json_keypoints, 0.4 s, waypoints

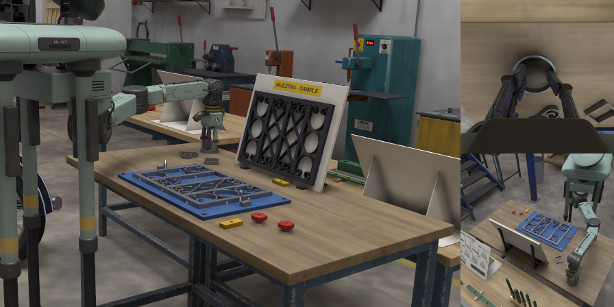R 904 92 861, 0 0 -100, -25 -97 0, 45. Base. Camera -885 -1420 1359, 77 60 -22, 63 -78 4
{"arm": {"points": [904.1, 92.2, 980.9, 912.3, 123.8, 860.9, 895.7, 60.7, 860.9]}, "base": [0.0, 0.0, 0.000]}

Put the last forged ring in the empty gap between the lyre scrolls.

{"arm": {"points": [904.0, 92.5, 981.2, 912.4, 124.7, 861.2, 895.4, 60.2, 861.2]}, "base": [0.0, -0.1, 0.000]}
